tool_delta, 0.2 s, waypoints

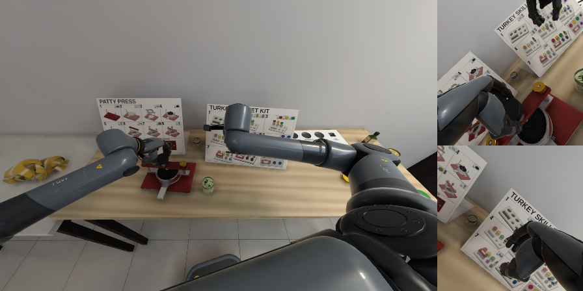R 40 443 433, -1 100 1, 5 -1 100, 34, tips 17 22 123, 26 72 124, 6 72 124, -13 41 66. L -239 495 374, 2 100 1, -34 2 -94, 45, tips 16 -14 123, 26 -76 125, 6 -76 125, -14 -43 56. Base. Camera 644, 0 74 67, 100 0 0

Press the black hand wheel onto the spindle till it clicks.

R500501501500500500499t500500500i500499500m500500500r500500500 L500501505499500500486t505465491i498518496m500517495r500500500 B500500500
